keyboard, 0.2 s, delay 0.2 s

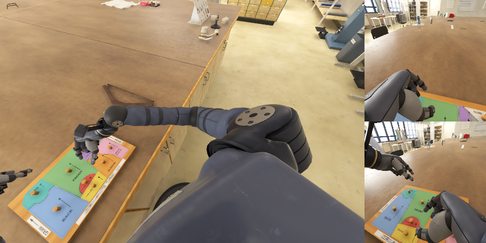R -358 453 143, -22 76 -61, -95 -2 32, 23, tips 15 20 125, 15 73 125, 6 43 74, -10 41 64, -21 39 58. L -543 425 88, -5 81 59, 100 0 9, 24, tips 15 -20 124, 15 -74 126, 7 -43 74, -10 -41 66, -21 -39 59. Base. Camera 594, 0 82 57, 100 0 0

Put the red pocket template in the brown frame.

R> d11 r6 w11 e1 x1 ring 0 -1 0
